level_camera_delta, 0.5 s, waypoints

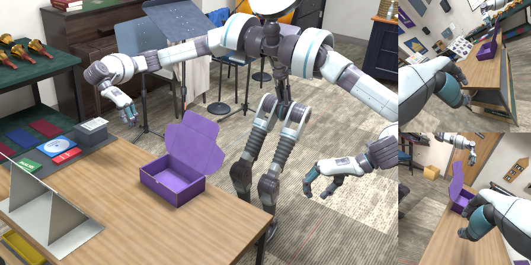R -291 861 1492, 18 98 -5, 70 -17 -69, 34, tips 21 31 154, 30 85 154, 5 85 154. L 405 821 988, -26 97 2, 96 26 -7, 30, tips 21 -33 153, 30 -83 154, 6 -83 155. Base. Camera 1841, 1 52 85, 100 -2 0

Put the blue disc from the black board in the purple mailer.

R499501500500500500501t500500500i500500500m500500500 L499500500500500500499t500500499i500500500m500500500 B521429508
